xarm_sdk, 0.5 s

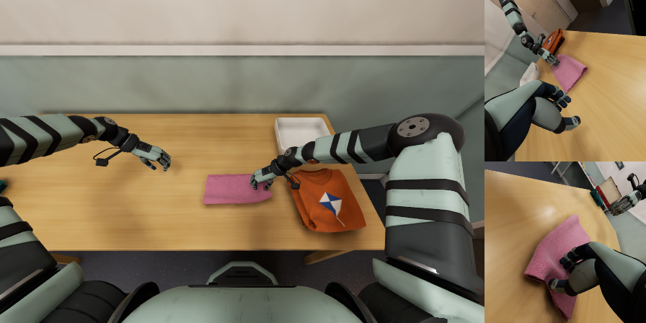R 459 -77 22, 0 1 -100, -4 100 1, 33, tips 13 15 104, 17 61 105, 4 60 105, -11 60 102. L 481 310 126, 0 1 -100, 1 100 1, 28, tips 12 -19 104, 18 -60 105, 4 -59 105, -10 -60 102. Base. Head 0 52. Camera 130 1 617, 61 0 -79, 0 -100 0
right.set_servo_cartesian([458.9, -77.1, 22.0, 179.5, 0.1, -177.6])
right.set_gripper_position(344)
right.move_thumb(13.1, 15.3, 104.3)
right.move_index(17.3, 60.9, 105.1)
right.move_middle(3.5, 60.2, 105.1)
right.move_ring(-10.7, 59.9, 102.0)
left.set_servo_cartesian([480.8, 309.9, 126.2, 179.6, 0.2, 179.7])
left.set_gripper_position(299)
left.move_thumb(12.3, -18.8, 104.1)
left.move_index(17.7, -60.1, 105.1)
left.move_middle(3.7, -59.4, 105.0)
left.move_ring(-10.3, -59.7, 102.0)
base.move(0.0, 0.0, 0.0)
head.move(0.0, 52.0)

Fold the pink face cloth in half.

right.set_servo_cartesian([459.7, -80.4, 20.8, 179.5, 0.1, -177.6])
right.set_gripper_position(0)
right.move_thumb(14.2, 39.9, 98.6)
right.move_index(17.4, 49.6, 103.1)
right.move_middle(3.5, 53.8, 104.1)
right.move_ring(-10.6, 55.4, 102.0)
left.set_servo_cartesian([480.8, 310.1, 126.2, 179.6, 0.2, 179.7])
left.set_gripper_position(304)
left.move_thumb(12.1, -19.0, 104.7)
left.move_index(17.7, -60.0, 105.1)
left.move_middle(3.7, -59.3, 105.0)
left.move_ring(-10.3, -59.8, 102.0)
